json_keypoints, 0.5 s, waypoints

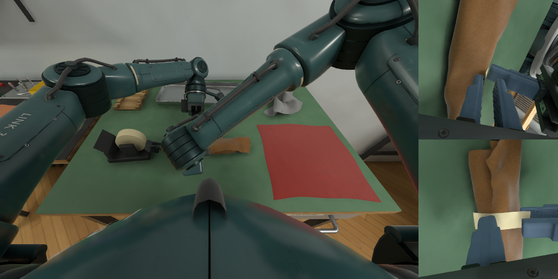R 373 43 848, 54 0 -84, 83 12 54, 0. L 419 44 870, -75 1 -66, -65 -11 75, 14. Base. Head 0 50. Camera 106 0 1228, 64 0 -77, 0 -100 0
{"right": {"points": [307.6, 43.7, 948.5, 364.6, 42.1, 842.5, 381.3, 44.6, 853.3]}, "left": {"points": [509.0, 42.8, 949.2, 407.4, 41.7, 883.1, 429.7, 45.5, 857.6]}, "base": [0.0, 0.0, 0.000], "head": [0.001, 0.872]}

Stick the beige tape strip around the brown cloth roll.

{"right": {"points": [307.9, 43.1, 961.3, 365.0, 42.2, 855.3, 381.6, 44.6, 866.1]}, "left": {"points": [508.9, 43.4, 948.1, 407.3, 42.5, 882.1, 429.5, 46.2, 856.5]}, "base": [-0.1, 0.0, 0.000], "head": [0.003, 0.872]}
